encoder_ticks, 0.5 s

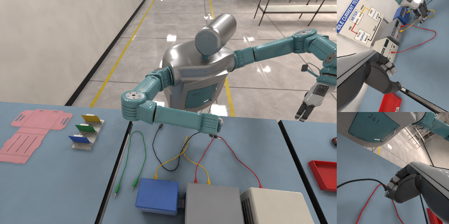R joints 129 40 -108 104 140 -63 -75, 462 -91 922, 11 7 -99, -56 83 0, 7, tips 15 35 124, 21 57 125, 4 57 125. L joints -29 126 64 95 125 -63 -28, 561 240 1042, 11 6 -99, -48 88 0, 28, tips 15 -25 124, 21 -68 126, 4 -69 125. Torso joints 155. Base. Camera 762 -401 1556, -61 18 -77, 33 94 -4
3519,2500,824,3234,3639,1329,1190,7,15,35,124,21,57,125,4,57,125,1712,3478,2778,3130,3474,1332,1725,28,15,-25,124,21,-68,126,4,-69,125,155,0,0,2048

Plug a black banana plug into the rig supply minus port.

3581,2372,699,3131,3550,1589,1572,0,18,55,116,20,44,120,4,51,122,1711,3477,2777,3130,3474,1333,1725,28,16,-25,124,21,-68,126,4,-69,125,155,0,0,2048
